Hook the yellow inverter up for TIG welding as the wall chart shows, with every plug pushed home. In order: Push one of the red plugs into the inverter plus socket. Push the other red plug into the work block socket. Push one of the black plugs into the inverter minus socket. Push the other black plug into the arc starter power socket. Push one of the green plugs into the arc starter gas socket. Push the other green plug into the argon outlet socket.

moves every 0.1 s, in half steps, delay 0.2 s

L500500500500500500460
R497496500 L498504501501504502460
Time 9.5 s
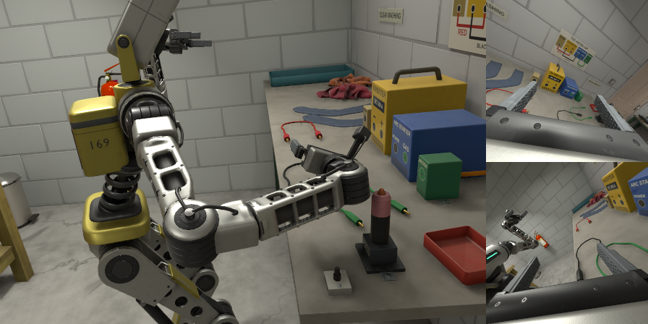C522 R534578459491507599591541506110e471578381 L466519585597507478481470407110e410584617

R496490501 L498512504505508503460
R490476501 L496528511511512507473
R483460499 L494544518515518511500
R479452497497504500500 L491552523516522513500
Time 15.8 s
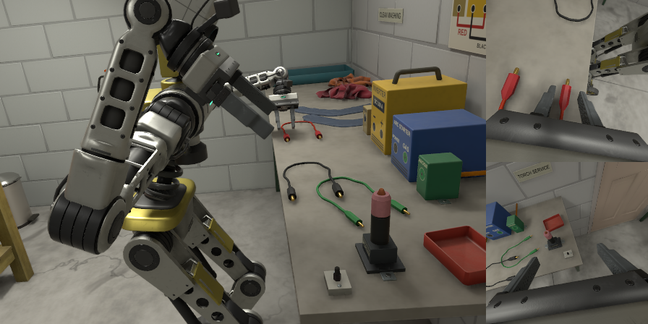C522 R505536386571571493490500400110e438560368 L529606596500579438400500501043e459574622

L499528493500498500500
L498536491
L499532493
L500524494498500501500
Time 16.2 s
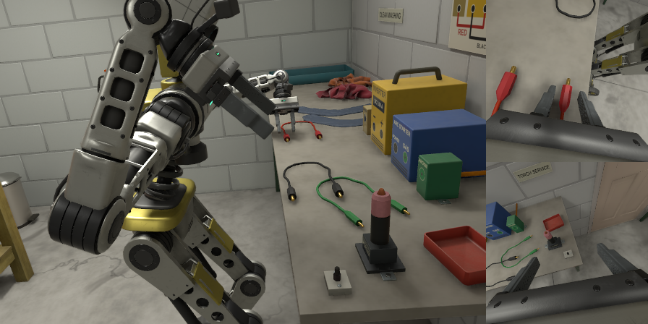C522 R505536386571571493490500400110e438560368 L529611595500579438400500500043e458575622

L500514497
hold
hold
L500500500
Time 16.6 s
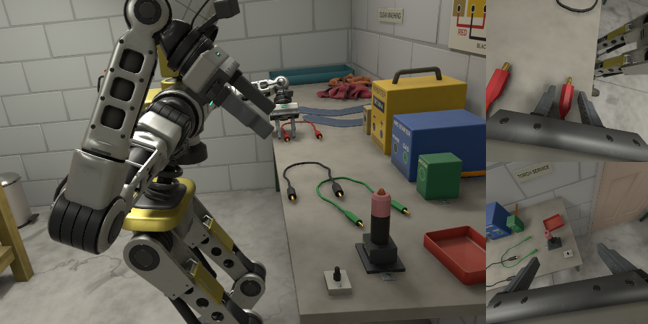C522 R505536386571571493490500400110e438560368 L529615594500578438400499500043e458576622

hold
hold
L500500500499500498460
L500500500499500498460
L500500500500500500463
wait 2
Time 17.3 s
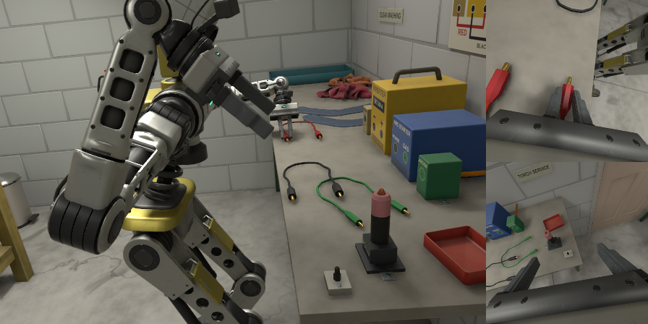C522 R505536386571571493490500400110e438560368 L529615594500578437400500500020e457576622

hold
L500492500
L502480499500498500500
L508460491500492500500
L517446483497484500500
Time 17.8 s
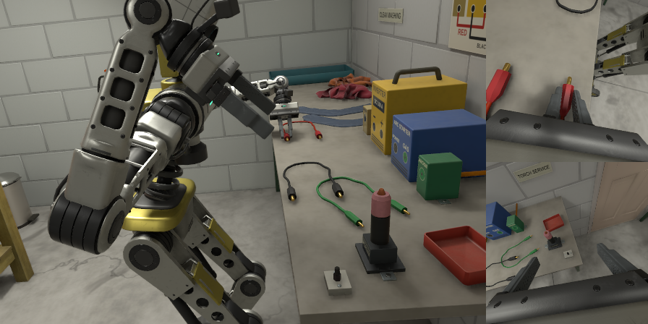C522 R505536386571571493490500400110e438560368 L529613594500578437400500499020e457576622

L528448471494474500500
L540458461494466500500
L547470453494464500500e503494503
L550478450495464497500
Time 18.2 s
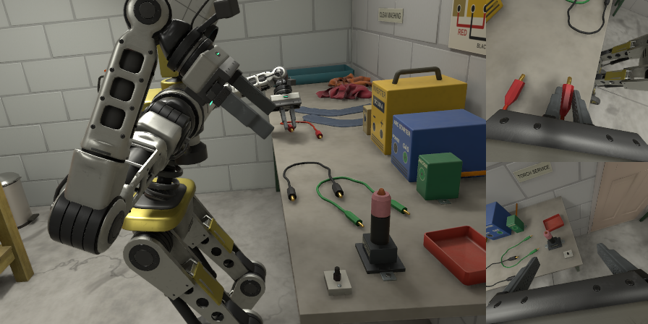C522 R505536386571571493490500400110e438560368 L535602588512576436402500481020e458576622

L550484450495464497500
L550488450496464498500
L551492449496464498500
L551492449497464497500
